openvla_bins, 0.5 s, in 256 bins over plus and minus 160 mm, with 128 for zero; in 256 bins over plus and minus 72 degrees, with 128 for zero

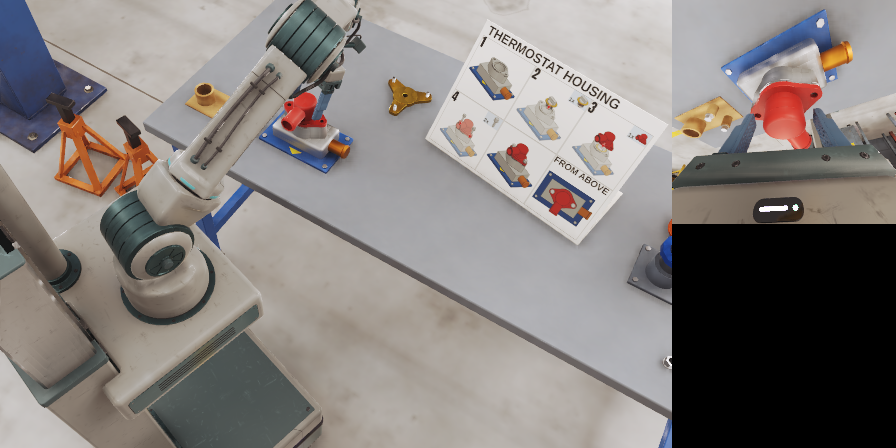R -66 -267 1385, -32 69 65, 60 68 -42, 76. Base. Camera 1144, 2 -54 -84

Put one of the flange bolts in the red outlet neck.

83 105 117 130 152 139 62 128 128 128
